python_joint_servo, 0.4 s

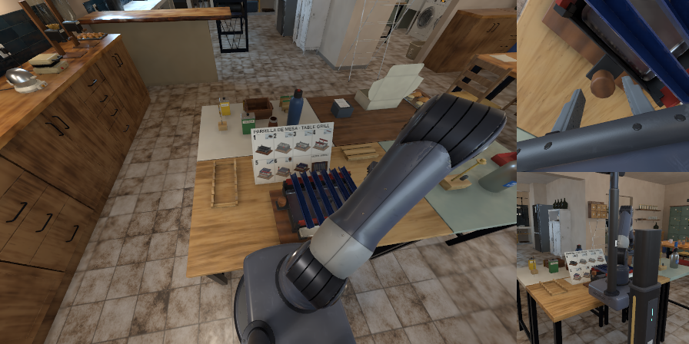R joints 54 44 81 0 55 156, 350 -397 172, 1 0 -100, 50 86 0, 54. Torso joints 535. Base. Head -8 52. Camera 15 141 793, 61 -8 -79, -14 -99 0
arm.servo_j([0.943, 0.767, 1.412, 0.007, 0.956, 2.722])
arm.gripper.move(0.054)
torso.move(0.535)
base.move(0.000, 0.000, 0.000)
head.move(-0.139, 0.908)

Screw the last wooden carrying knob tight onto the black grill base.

arm.servo_j([0.942, 0.657, 1.355, 0.006, 1.123, 2.725])
arm.gripper.move(0.080)
head.move(-0.139, 0.910)
